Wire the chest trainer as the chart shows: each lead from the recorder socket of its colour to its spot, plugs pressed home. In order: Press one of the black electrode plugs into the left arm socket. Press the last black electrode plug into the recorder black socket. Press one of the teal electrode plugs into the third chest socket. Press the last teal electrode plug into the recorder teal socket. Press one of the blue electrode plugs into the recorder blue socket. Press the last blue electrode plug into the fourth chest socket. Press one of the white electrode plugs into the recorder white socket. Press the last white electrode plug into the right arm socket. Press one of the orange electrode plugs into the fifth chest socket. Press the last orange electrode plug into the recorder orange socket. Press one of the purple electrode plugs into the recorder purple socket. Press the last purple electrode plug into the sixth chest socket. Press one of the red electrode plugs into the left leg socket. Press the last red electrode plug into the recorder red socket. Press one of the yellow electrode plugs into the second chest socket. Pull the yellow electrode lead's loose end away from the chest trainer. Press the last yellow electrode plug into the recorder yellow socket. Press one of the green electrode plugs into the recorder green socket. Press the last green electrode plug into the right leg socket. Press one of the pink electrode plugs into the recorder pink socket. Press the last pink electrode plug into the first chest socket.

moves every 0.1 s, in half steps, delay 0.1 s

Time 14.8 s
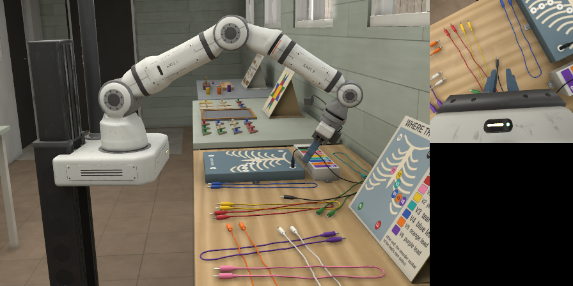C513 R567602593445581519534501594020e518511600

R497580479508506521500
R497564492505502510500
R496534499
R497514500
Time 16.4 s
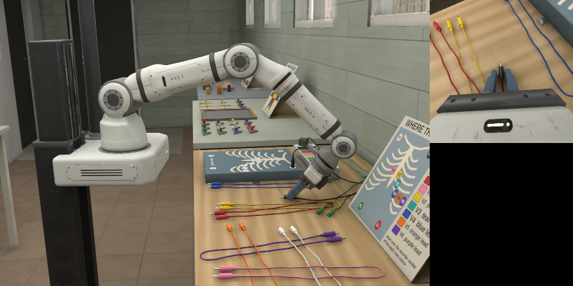C513 R554627595437574524535500594020e521523598

hold
R500504500499498499480
hold
hold
hold
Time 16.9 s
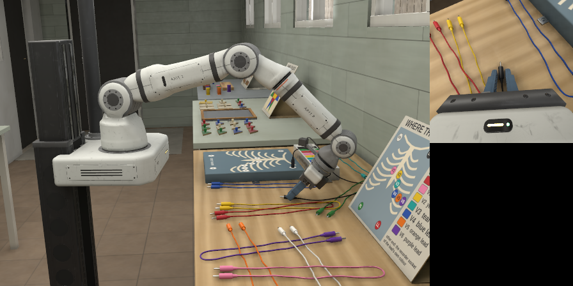C513 R554627596437574523535500594012e521522598

hold
hold
hold
hold
R497476497
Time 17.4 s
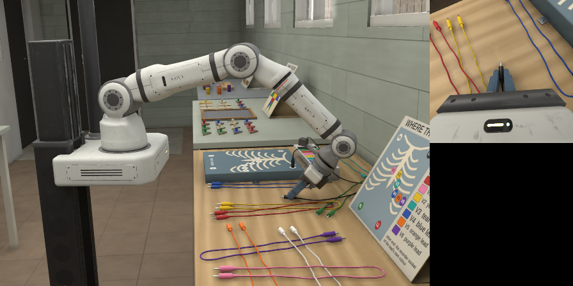C513 R554627596437574523535500594011e521522598

R497444497499500501500
R497404500
R496386507500500503500
R493382529496496504500
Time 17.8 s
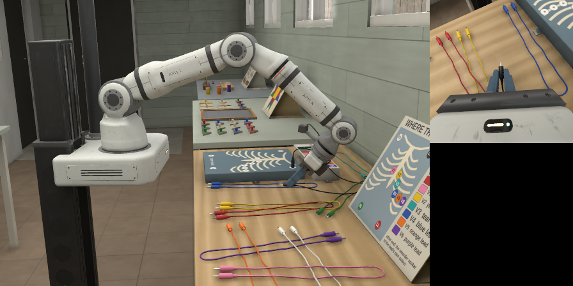C513 R554611596437574523535501594011e517511599

R489394554491490508500
R483428586484484509500
R478462606479480508500
R476488618478478507500
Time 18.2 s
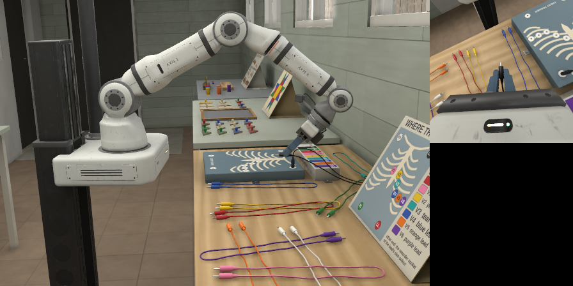C513 R551595611432573509525512596011e514499613

R477496619476478506500
R477500619475476502500
R480500619476476497500
R482500620477476493500
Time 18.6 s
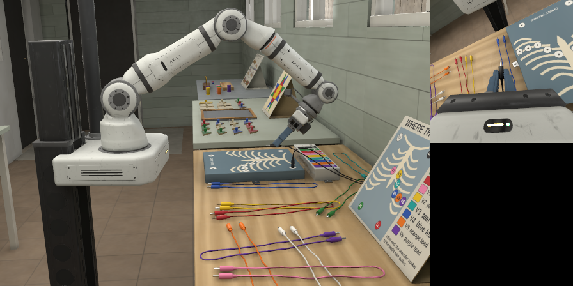C513 R547594636431571484508529595011e512497634

R486502618477476487500
R493500619475478480500
R503498620471482472500
R517494619468486461500
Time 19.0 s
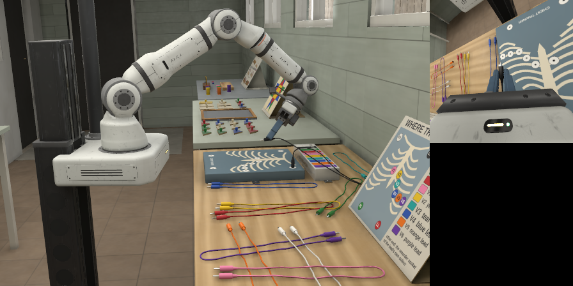C513 R545594660445574460499547588011e506497654

R531492616467492450500
R545486609471500439500
R553484597475506435500
R560482583482510433500
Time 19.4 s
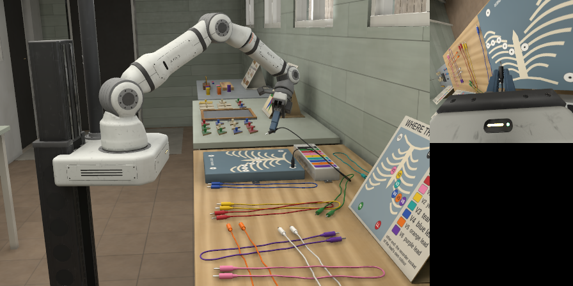C513 R553592683476578443520562576011e500500670

R565482574486514431500
R569478564490518430500
R570478560496520429500
R573480554500520431500
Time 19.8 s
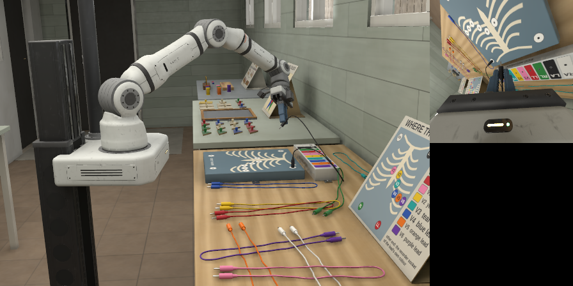C513 R567588697508577437556549567011e496505679

R572488551504520432500
R572510548507520432500
R568534544509520436500
R552564532508514451500
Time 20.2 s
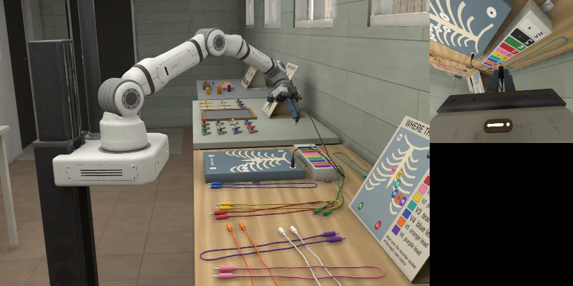C513 R581589708533570437581513557011e497515685

R534584519507508471500
R516584506505502486500
R507568501
R501540499
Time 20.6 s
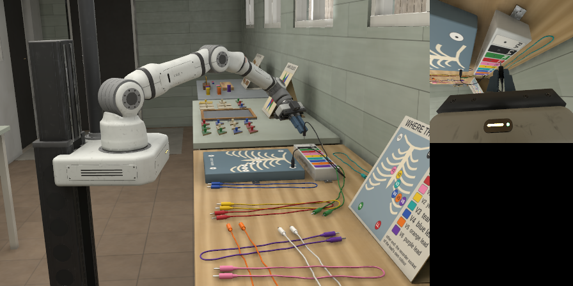C513 R585605710541567438584500555011e499528688

hold
hold
hold
hold
R498506496
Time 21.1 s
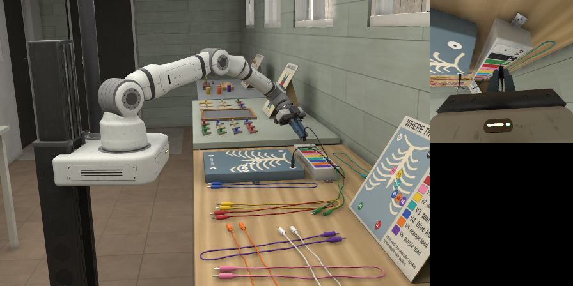C513 R585607710541567438583500555011e499529688

R495514493
R497516495
R499516499
R500516500
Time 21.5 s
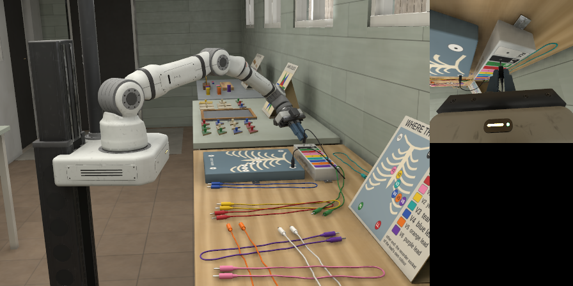C513 R585609709541567438583500555011e499530688

R500518500
hold
hold
hold
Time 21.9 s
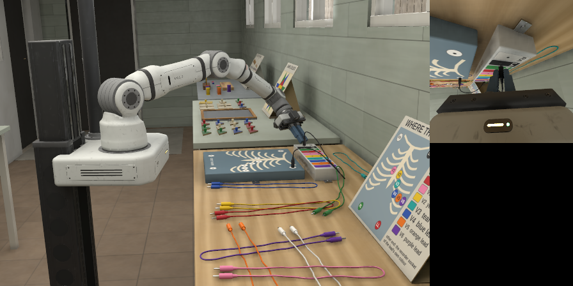C513 R585612709541567438583499555011e499531688

hold
R499510499
R500516500
R500520500
R500522500
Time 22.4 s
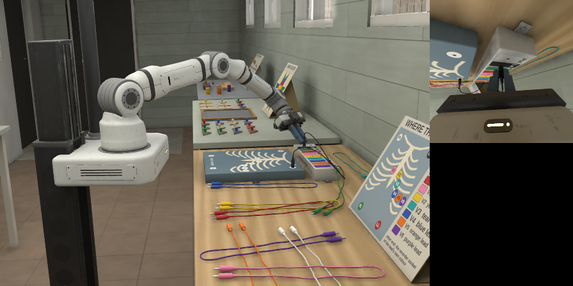C513 R585613709542566438584499555011e500533688

hold
hold
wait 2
R500516500
R500520500
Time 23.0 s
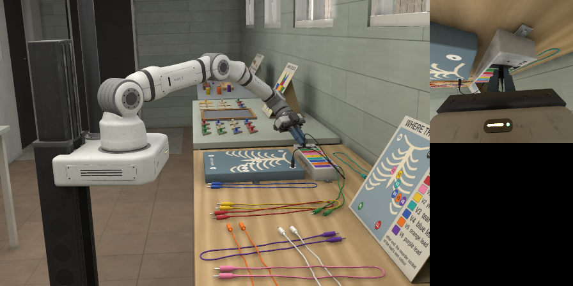C513 R585614709542566437584499555011e500533689

hold
hold
R499510499
R499502499503500503510
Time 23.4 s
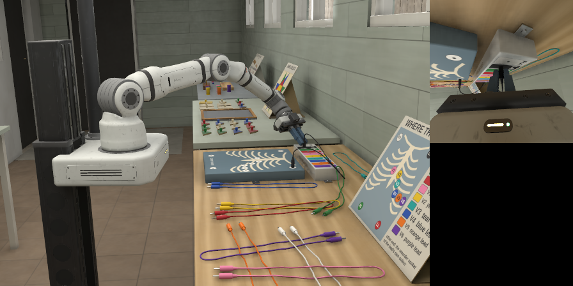C513 R585614709542566437583499555011e500534689

R499500499
hold
hold
R497496503
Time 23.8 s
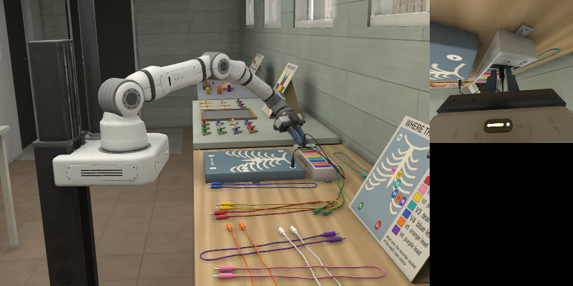C513 R585614709541567438584499555021e500532688

R488480519
R475458537
R466432550
R466414550501500499500
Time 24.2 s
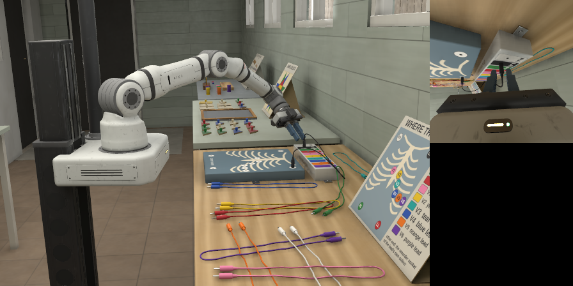C513 R581606715541567438583500555021e496529691

R478392534504500496500
R491382513508500494500
R500394500508500494500
R501424499507500495500
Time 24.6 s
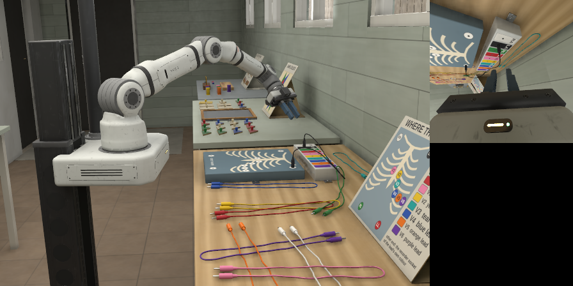C513 R578584720544568441583494555021e492514690

R500462500
R500486500
hold
R500500500
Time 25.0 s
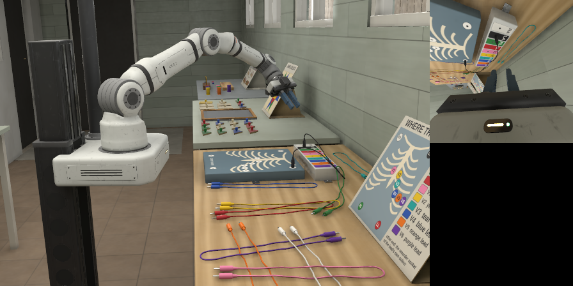C513 R578579720545568442583492555021e491511689

B501500500
B507500500
B517500500
B526500500
B529500501
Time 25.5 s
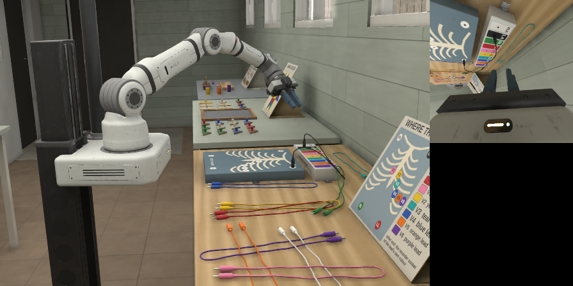C513 R583579720545568442583492555021e497511688

B526500501
B517500501
hold
hold
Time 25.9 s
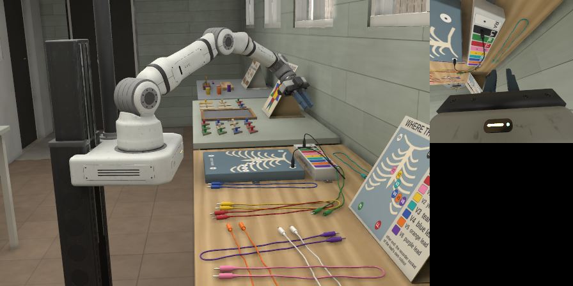C513 R592579719544568442583492555021e504511688

hold
hold
hold
hold
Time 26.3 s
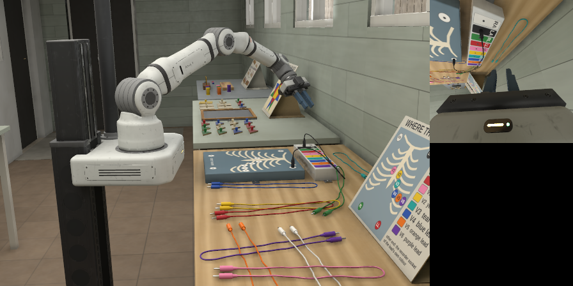C513 R592579719545568442583492555021e504511688

R505502488494492510500 B500500500
R511506475486482522500
R518512462478470534500
R521512455473462543500
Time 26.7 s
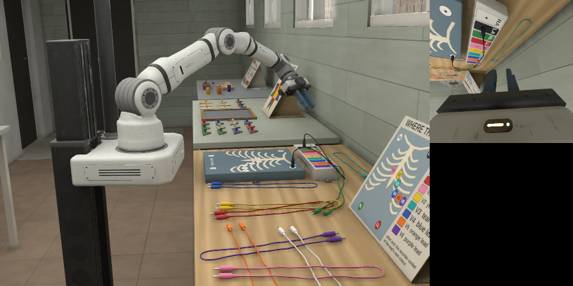C513 R593580716542569441578504562021e506511686

R524514449470458549500
R525516447472458550500
R525516445473456551500
R524514446475456550500
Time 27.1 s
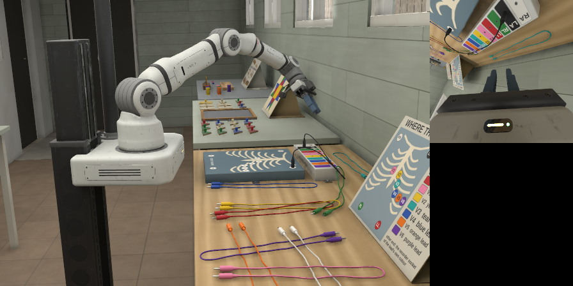C513 R598583706536571439550541577021e511512681

R525514445476454551500
R525514447476454551500
R525514447479454551500
R525516447480454552500
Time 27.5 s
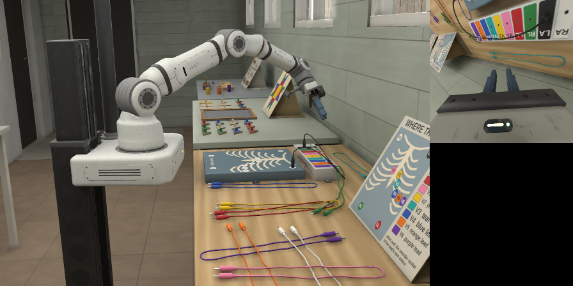C513 R603586695530572438505564577021e516514676

R526516446482452551500
R528516444482452551500
R525514445485452551500
R526514446486452552500
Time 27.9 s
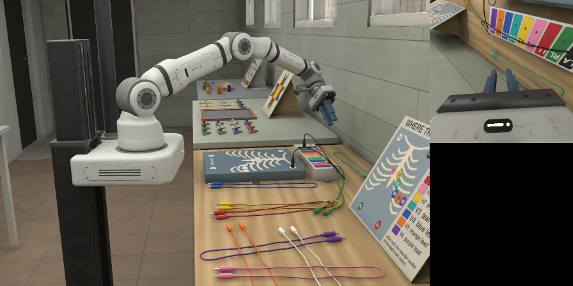C513 R609589683524574437457566562021e521516671

R526514446487450550500
R526518446487448550500
R526518446489448549500
R528522444492448549500
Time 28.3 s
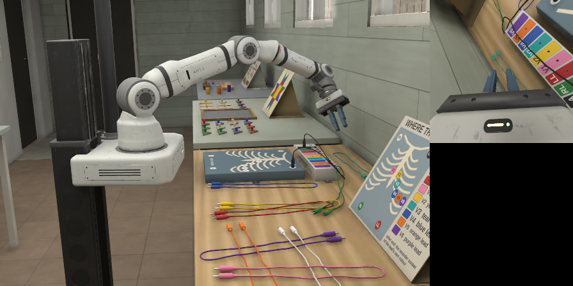C513 R614593672518577438418546534021e526520665

R529530443492448549500
R529538440493448547500
R526558443493450544500
R525574447495454539500
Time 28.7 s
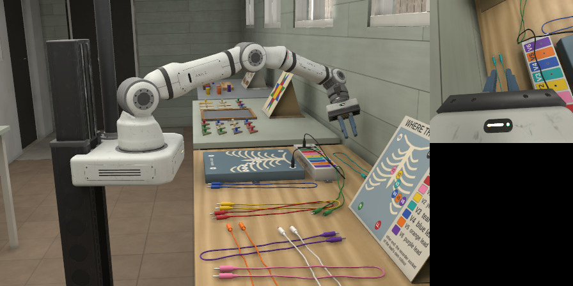C513 R620600660513579440401516499021e531527658

R518576462497470524500
R511562478499484510500
R502536491500494503500
hold
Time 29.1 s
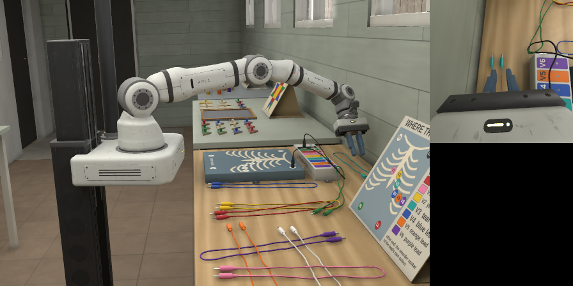C513 R623614653512580441402500480021e534536656

hold
hold
hold
R502512486
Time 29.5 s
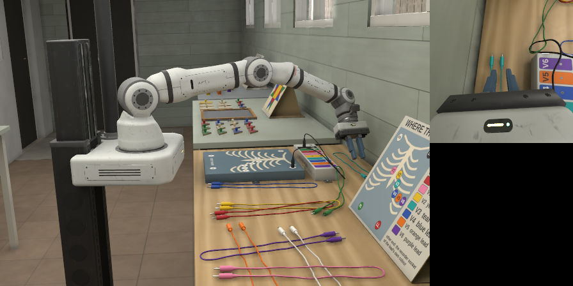C513 R623614653512580442402500480021e534536656

R504526471500498500500
R507538458
R509542457500498500500
R506542466
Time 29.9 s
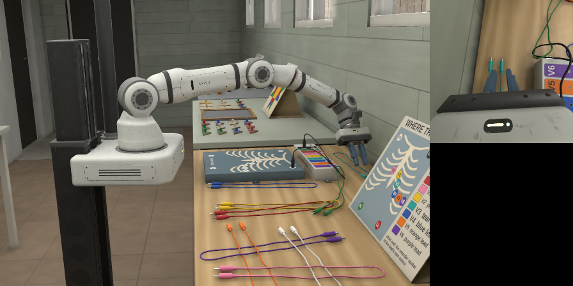C513 R624621646513580442402500479021e535538652

R503538479
R502528491
R500516497
R500508500
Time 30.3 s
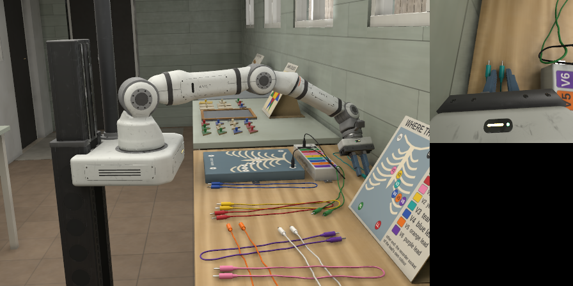C513 R625627643513580442402500478021e536542651

hold
R499504501500500500503
R499504501500500500479
hold
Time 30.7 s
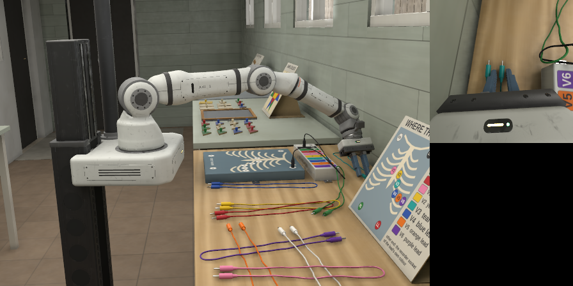C513 R625627643513580441402500478020e536542651

hold
hold
hold
hold
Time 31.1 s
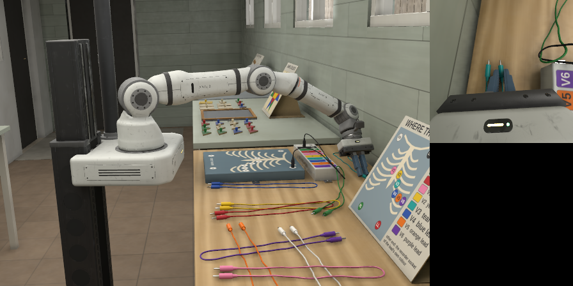C513 R624627643513580441402500478010e536542651

R501476499
R500444497501500499500
R498404490501500496500
R493384483501502496500
